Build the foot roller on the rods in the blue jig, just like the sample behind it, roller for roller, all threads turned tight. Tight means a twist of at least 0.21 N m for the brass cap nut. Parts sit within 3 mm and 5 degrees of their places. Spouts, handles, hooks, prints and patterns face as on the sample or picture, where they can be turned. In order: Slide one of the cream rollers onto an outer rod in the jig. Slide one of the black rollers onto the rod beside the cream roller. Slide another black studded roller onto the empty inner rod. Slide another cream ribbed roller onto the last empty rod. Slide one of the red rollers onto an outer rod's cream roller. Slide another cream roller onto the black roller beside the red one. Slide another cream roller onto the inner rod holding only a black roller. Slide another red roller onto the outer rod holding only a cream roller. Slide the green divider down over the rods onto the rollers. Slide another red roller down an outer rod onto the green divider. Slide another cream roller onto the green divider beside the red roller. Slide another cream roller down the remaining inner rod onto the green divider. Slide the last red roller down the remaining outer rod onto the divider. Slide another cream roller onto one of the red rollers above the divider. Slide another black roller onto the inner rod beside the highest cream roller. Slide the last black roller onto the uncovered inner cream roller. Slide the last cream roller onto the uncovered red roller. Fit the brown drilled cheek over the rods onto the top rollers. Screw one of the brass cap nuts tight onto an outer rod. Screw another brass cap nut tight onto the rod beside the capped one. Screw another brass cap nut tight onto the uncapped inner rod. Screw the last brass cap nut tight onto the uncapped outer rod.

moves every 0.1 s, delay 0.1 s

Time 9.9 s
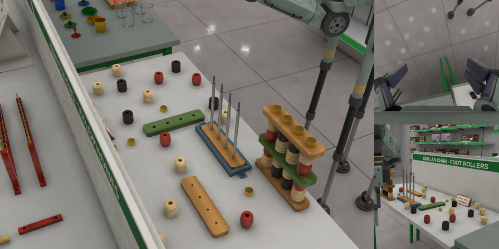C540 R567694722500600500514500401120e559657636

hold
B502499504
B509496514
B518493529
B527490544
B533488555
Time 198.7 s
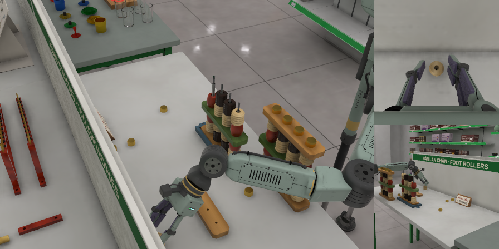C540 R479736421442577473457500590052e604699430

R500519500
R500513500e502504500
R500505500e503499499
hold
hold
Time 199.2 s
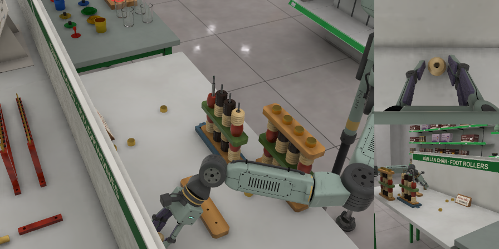C540 R479744421442577472458500591052e605703430

R500500500501500500460
R500500500501500500460
R500500500500500500460
R500500500500500500460
R500500500500500500462
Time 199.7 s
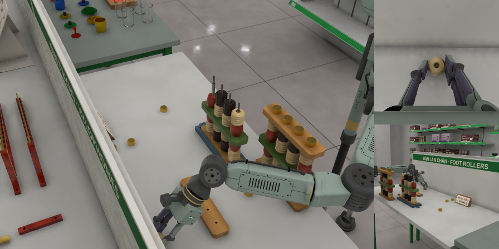C540 R479743421442577473458500591038e605703430

hold
hold
hold
R500499500
R500492501
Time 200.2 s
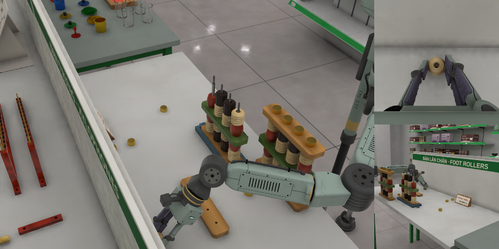C540 R479743421442577473457500591037e605703430

R501483503
R504474512
R508469522
R512466533
R515468541500501500500
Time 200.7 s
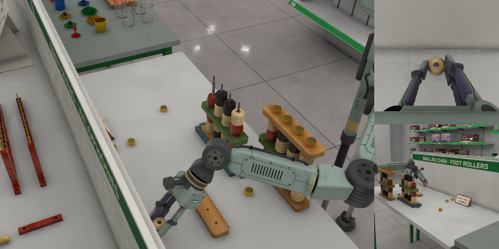C540 R482732428442576473457500590037e605698429

R516469544e502480499
R517469545
R517468545
R517468546
R516469546500501499500
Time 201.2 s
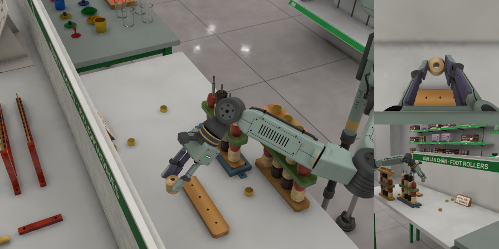C540 R491715451441576473458500591037e606689429

R516468546
R516469545e489477510
R517470546e488475512
R517470547e486477514
R516471546e485477516
